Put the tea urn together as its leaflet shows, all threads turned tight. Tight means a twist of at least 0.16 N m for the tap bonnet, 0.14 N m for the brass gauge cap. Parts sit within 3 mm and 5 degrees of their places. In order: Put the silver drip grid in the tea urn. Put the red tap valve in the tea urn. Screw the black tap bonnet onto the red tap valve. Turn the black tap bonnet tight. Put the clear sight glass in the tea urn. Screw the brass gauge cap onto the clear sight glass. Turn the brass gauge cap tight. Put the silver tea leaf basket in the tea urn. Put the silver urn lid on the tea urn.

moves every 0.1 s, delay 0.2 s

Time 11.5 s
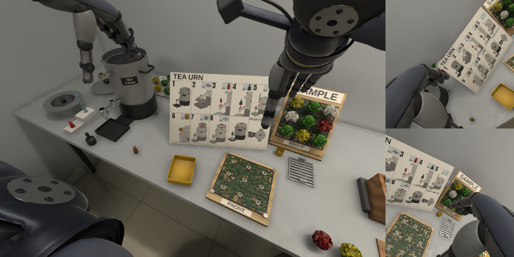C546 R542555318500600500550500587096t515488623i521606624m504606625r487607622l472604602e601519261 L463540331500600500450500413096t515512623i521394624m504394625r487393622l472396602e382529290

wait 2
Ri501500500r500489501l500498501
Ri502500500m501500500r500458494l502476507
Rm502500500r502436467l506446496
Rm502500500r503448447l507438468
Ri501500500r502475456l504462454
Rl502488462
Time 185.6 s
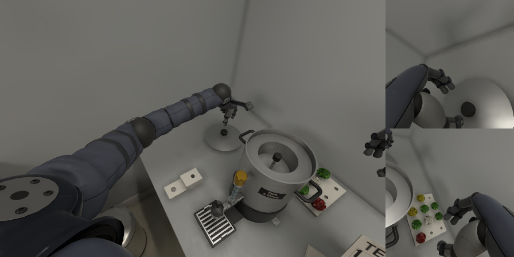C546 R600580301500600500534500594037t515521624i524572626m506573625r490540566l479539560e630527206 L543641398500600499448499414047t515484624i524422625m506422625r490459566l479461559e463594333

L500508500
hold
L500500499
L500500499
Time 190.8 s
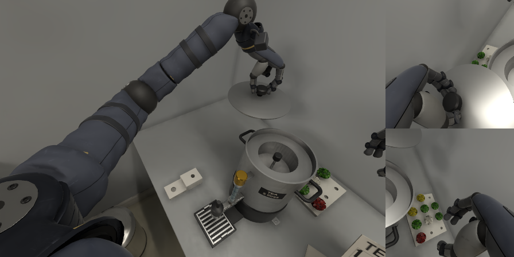C546 R600579301500600500534500594037t515521624i524572626m506573625r490540566l479539560e630527206 L555575359500600501400500493028t514475624i524432626m506432625r490457556l478458551e467569341

L518508445500515500500
L514515455500511500500
L510522467499508500500
L506522481
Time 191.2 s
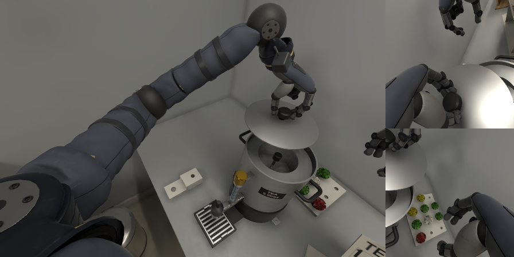C546 R600579301500600500534500594037t515521624i524572626m506573625r490540566l479539560e630527206 L563576334500600501401500517028t514475624i524432626m506432625r490457556l478458551e474572340

L502516492499502499500
L500508498
L500502500500500500500
hold
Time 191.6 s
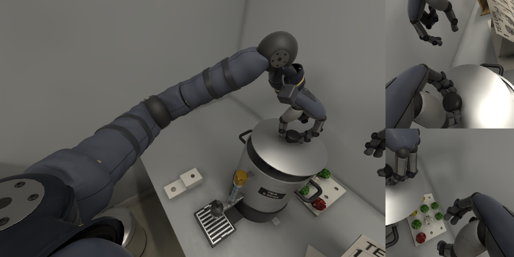C546 R600579301500600500534500594037t515521624i524572626m506573625r490540566l479539560e630527206 L566585324500600500403500525028t514475624i524432626m506432625r490457556l478458551e476578338

hold
L497499499
L494499497
L493500496499500499500
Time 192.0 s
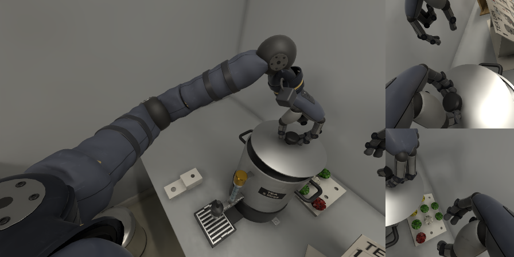C546 R600579301500600500534500594037t515521624i524572626m506573625r490540566l479539560e630527206 L566586324500600500403500525028t514475624i524432626m506432625r490457556l478458551e476578338

L492501496498500499500
L494503497
L496505498
L498507499
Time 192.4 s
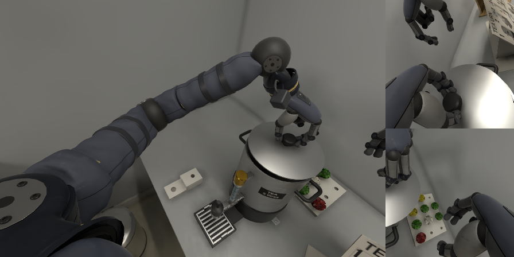C546 R600579301500600500534500594037t515521624i524572626m506573625r490540566l479539560e630527206 L564587322501600498403501525028t514475624i524432626m506432625r490457556l478458551e473580338

L499507500
L500506500
L500504500
hold
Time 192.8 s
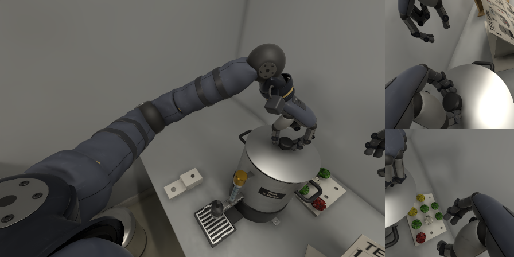C546 R600579301500600500534500594037t515521624i524572626m506573625r490540566l479539560e630527206 L563590322501600498403501525028t514475624i524432626m506432625r490457556l478458551e472582337

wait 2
L500500499t501490498i499506499m500504499
Lt501500500i500501500m500501500
Lt500501500i500498500m500499500
Lt500502500i500497500m500497500
Lt500503500i500496500m500496500
Lt500507500i500492500m500492500r500501502l500501501
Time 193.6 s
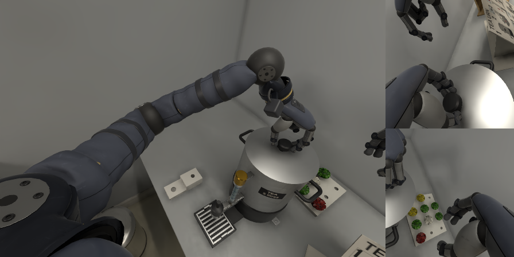C546 R600579301500600500534500594037t515521624i524572626m506573625r490540566l479539560e630527206 L563591322501600498403501525032t514477625i524431626m505430625r490457556l478458551e472583337

Li500494500m500495500r501503503l500500503
Lt501503500m501497500r500502506l500501503
Lr500501504l501502506
hold
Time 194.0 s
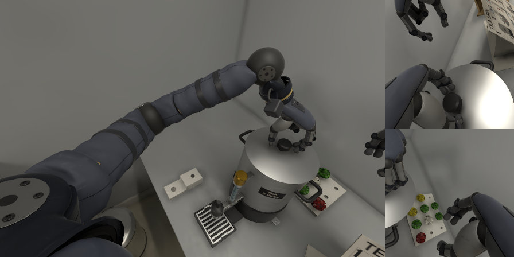C546 R600579301500600500534500594037t515521624i524572626m506573625r490540566l479539560e630527206 L563591322501600498403501525045t514484625i524423626m506423625r490459558l478459553e472583337

Lr500499504l500500503
Ll500500502
L500496500r500500502
L499489500r500500502
